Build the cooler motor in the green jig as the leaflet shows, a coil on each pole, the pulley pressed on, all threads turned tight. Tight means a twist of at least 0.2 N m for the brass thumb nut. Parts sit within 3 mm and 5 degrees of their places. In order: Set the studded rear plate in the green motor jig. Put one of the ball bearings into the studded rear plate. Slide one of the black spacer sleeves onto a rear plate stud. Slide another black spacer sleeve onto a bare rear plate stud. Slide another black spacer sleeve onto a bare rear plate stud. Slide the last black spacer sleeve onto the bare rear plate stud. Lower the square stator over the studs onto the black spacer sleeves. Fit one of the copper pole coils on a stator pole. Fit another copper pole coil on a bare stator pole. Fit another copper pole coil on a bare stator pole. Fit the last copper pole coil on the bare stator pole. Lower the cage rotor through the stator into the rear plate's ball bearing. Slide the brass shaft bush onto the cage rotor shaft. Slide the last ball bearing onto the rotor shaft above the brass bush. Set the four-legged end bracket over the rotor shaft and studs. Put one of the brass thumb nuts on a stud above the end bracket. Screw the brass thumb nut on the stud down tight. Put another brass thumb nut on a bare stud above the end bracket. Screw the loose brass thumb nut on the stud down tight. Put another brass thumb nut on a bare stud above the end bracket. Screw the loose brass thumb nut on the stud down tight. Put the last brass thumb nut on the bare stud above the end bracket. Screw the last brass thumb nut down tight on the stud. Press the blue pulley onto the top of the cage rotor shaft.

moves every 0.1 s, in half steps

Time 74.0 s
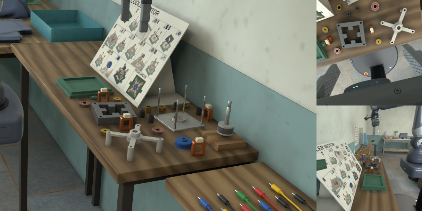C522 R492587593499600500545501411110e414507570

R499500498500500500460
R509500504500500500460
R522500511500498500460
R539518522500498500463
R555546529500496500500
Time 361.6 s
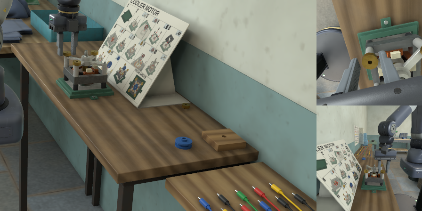C522 R438634667499600500579501562035e416519609

R501500497500394500500
R501500497500392500500
R499498498502394499500
R499498498502394499500
R501498497500394500500
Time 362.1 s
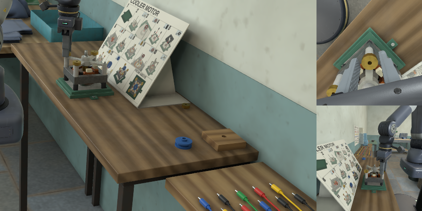C522 R438634667499600500491500600035e416518609

R501500497500396500500
R501498497500418500500
R499498498500458500500
hold
hold
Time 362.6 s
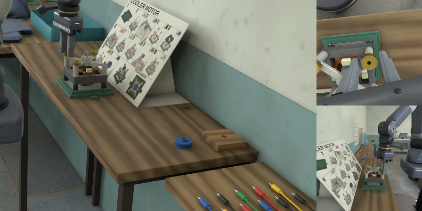C522 R438634667499600500438500579035e416519609

hold
R501498497500500500465
hold
hold
hold
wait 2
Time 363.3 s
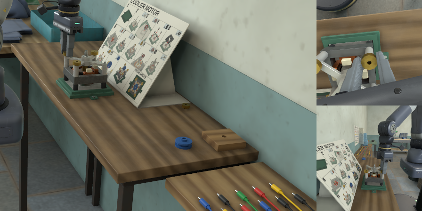C522 R438634667499600499438500579026e416519609

R501500497502524499500
R501500497500566500500
R501500497500594500500
R501500497500602500500
R501500497500604500500
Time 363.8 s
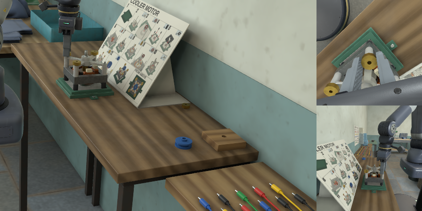C522 R438634667499600500504500600026e416519609

R501500497500604500500
R501500497500604500500
R501500497500604500500
R501500497500604500500
R501500497500604500500
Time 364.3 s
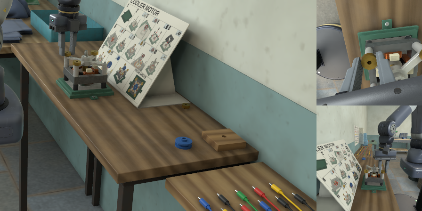C522 R438634667499600500585501553026e416519609

R501500497500604500500
R500500496500606500500
R500500496500604500500
R500500496500604500500
R500500496500602500500
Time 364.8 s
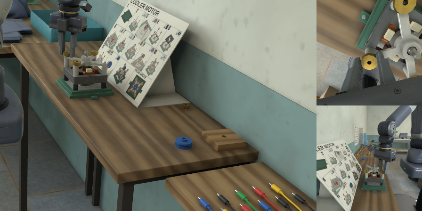C522 R439634667499600500591500459026e416519609

R500500496500604500500
R500500496500604500500
R500500496500604500500
R498500496500604500500
R498500496500602500500
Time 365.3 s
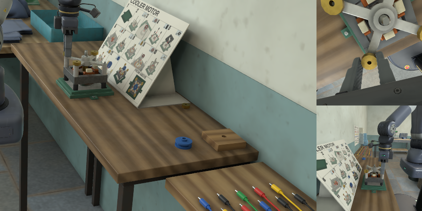C522 R439634667499600500518500402026e416519609

R498500496500604500500
R498498496500606500500
R499498498500602500500
R499498498500606500500
R501500497502584499500
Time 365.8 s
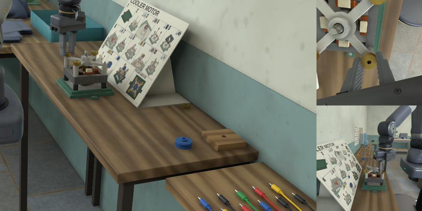C522 R439634667499600499430499429025e416519609

R501500497502542499500
hold
hold
R501498497500530500500
R501498497500554500500
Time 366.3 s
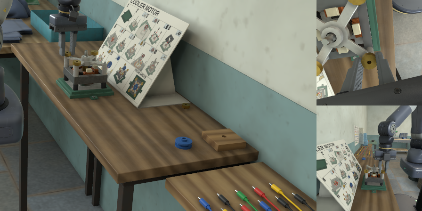C522 R439634667500600500415499447024e416519609

R501498497500540500500
R499498498500516500500
hold
hold
R499498498500504500512
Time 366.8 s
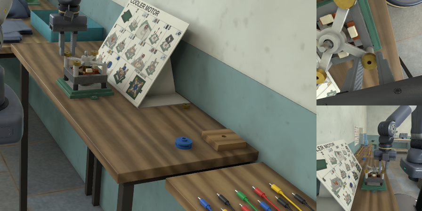C522 R439634667500600499410499457025e416519609

hold
hold
R501500497
hold
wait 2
R501498497500468500500
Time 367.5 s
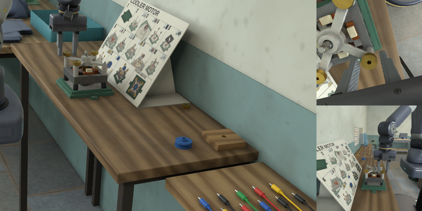C522 R439634667500600499409499458036e416519609

R501498497500434500500
R499498498501422502500
R499498498501422502500
R501498497502420499500
R501496497502428499500
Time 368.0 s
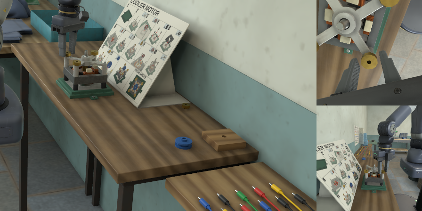C522 R439634667499600500455500411036e416519609

R499480498500452500500
R504460498502480499500
R514444492505482497500
R527440487509474495500
R544460476511468494500
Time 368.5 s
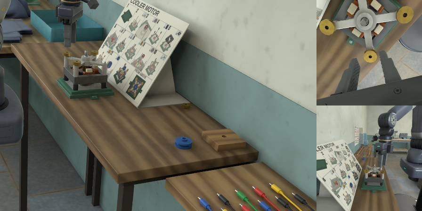C522 R442623666501600504486504401036e414514602

R555484467511466494500
R556496460511466494500
R552498453510466492500
R546498450510466490500
R542498452510466490500
